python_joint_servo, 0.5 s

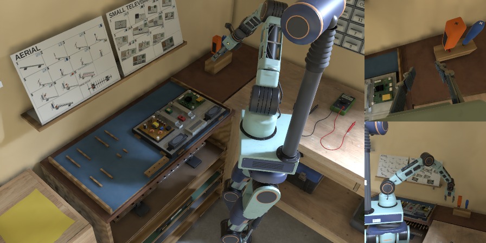R joints 94 47 16 86 29 30 -76, 227 -642 193, 46 -29 -84, -54 -84 0, 64. Torso joints 440. Base. Camera 206 1125 1299, 9 -73 -68, -99 -14 1
arm.servo_j([1.643, 0.827, 0.284, 1.507, 0.511, 0.520, -1.325])
arm.gripper.move(0.064)
torso.move(0.440)
base.move(0.000, 0.000, 0.000)

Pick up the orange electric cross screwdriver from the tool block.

arm.servo_j([1.770, 0.889, 0.393, 1.434, 0.563, 0.531, -1.451])
